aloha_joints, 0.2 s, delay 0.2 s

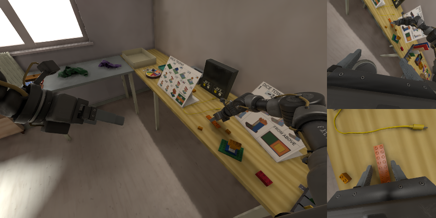R joints 80 45 -119 58 -28 8 -81, 677 -482 37, 44 11 -89, 25 -97 0, 52. L joints 164 29 -147 144 -5 4 -9, 382 98 450, 30 -60 -74, -51 -76 41, 110. Torso joints 774. Base. Camera 132 -15 696, 73 -13 -67, -18 -98 0
[2.855, 0.514, -2.559, 2.507, -0.095, 0.067, -0.158, 1.00, 1.398, 0.788, -2.082, 1.018, -0.483, 0.146, -1.407, 0.47, 0.774, 0.000, 0.000, 0.000]

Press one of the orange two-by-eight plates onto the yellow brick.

[2.855, 0.515, -2.559, 2.507, -0.095, 0.067, -0.158, 1.00, 1.349, 0.744, -2.078, 0.935, -0.454, 0.172, -1.412, 0.47, 0.774, 0.000, 0.000, 0.000]
